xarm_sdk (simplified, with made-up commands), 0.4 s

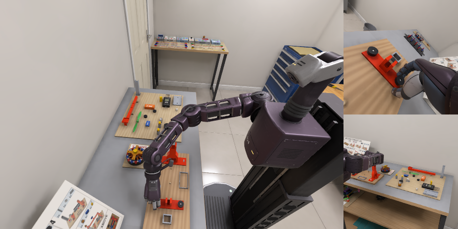R 495 170 892, 0 1 -100, -15 99 1, 31, tips 13 20 105, 20 62 106, 6 65 106, -8 34 55, -18 33 50. Base. Camera 442 432 1614, 3 -75 -66, -100 -7 4
arm.set_servo_cartesian([495.3, 169.9, 892.5, 179.7, 0.0, -171.5])
arm.set_gripper_position(330)
arm.move_thumb(12.9, 19.9, 104.7)
arm.move_index(20.4, 62.1, 105.8)
arm.move_middle(6.1, 65.4, 106.4)
arm.move_ring(-8.3, 34.2, 55.0)
arm.move_little(-18.1, 32.6, 50.5)
base.move(0.0, 0.0, 0.0)

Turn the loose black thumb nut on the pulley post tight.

arm.set_servo_cartesian([499.5, 191.2, 891.4, 179.9, 0.1, -171.8])
arm.set_gripper_position(278)
arm.move_thumb(12.6, 19.5, 104.7)
arm.move_index(19.6, 58.4, 105.3)
arm.move_middle(5.3, 58.9, 105.4)
arm.move_ring(-8.3, 34.5, 55.0)
arm.move_little(-17.9, 32.5, 50.5)
base.move(0.1, -0.1, -0.1)
